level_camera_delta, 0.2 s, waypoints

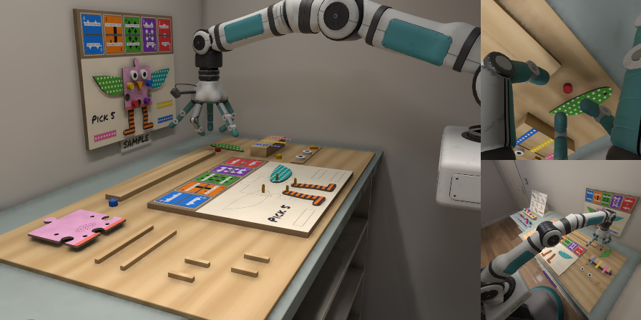R -88 264 1261, 0 100 0, 54 0 84, 54, tips 0 -36 138, 113 -37 129, 20 28 136, -21 28 136, -112 -36 129. Base. Camera 336, 0 27 96, 100 0 0

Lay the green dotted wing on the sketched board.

R501500502500500500501t500500499i500500500m501501500r500500500l499500499 B499452500
